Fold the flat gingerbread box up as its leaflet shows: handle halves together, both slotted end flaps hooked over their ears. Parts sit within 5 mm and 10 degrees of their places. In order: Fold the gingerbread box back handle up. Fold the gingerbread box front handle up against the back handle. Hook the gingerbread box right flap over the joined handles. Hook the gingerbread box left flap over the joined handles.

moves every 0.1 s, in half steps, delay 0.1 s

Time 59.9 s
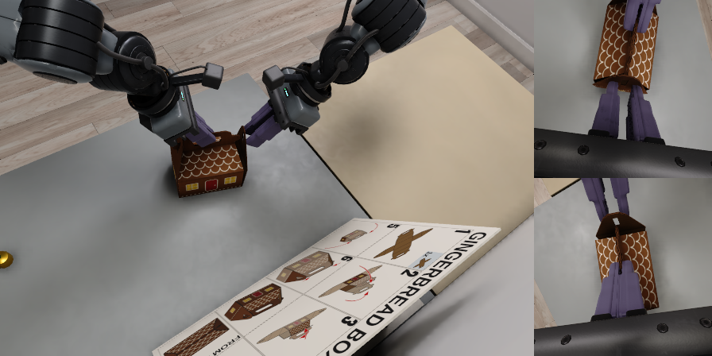C559 R492640348548587513527500404002e386575349 L509645353444581484473500596014e582570428

L486502496
L488502495
L491502499
L496500499
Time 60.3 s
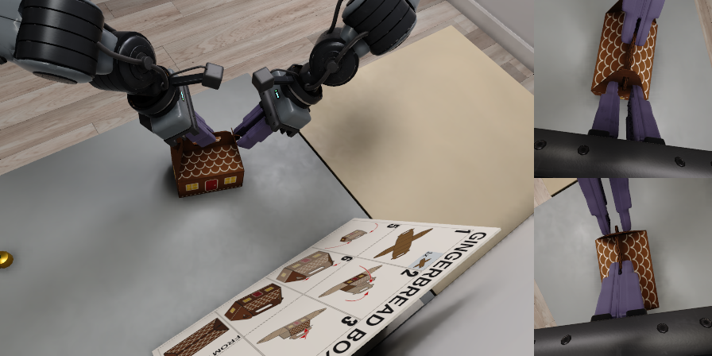C559 R492640348548587513527500404002e386575349 L506645352444581484473500596014e580571426

hold
hold
R499504503500500500533 L505492503500500500521
L516484505e512500513
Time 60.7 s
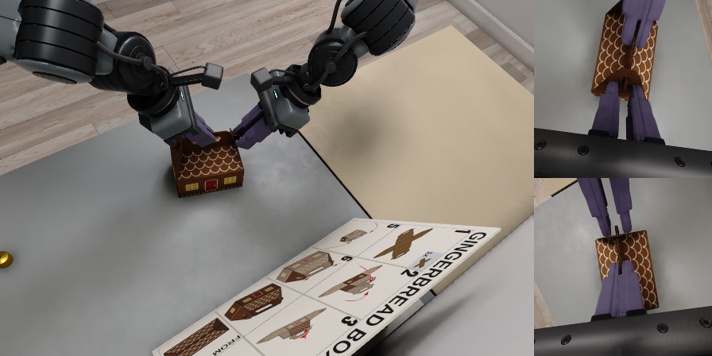C559 R492640348548587513527500404002e386575349 L506644352444581484473500596014e581571426

L528476508e518494517
R499504503 L531470511
L531466511
R499496498 L530464507
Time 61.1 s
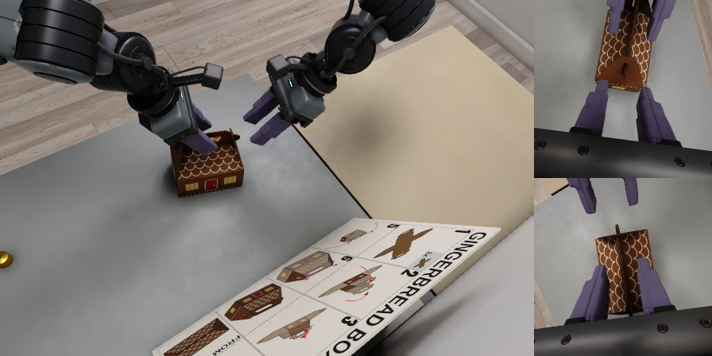C559 R492641348548587513527500404035e386575349 L512639354444581484473500596035e584569429

R491482497 L527462506
R479466494 L526462509
R472448492 L523460507
R465438488 L523460505
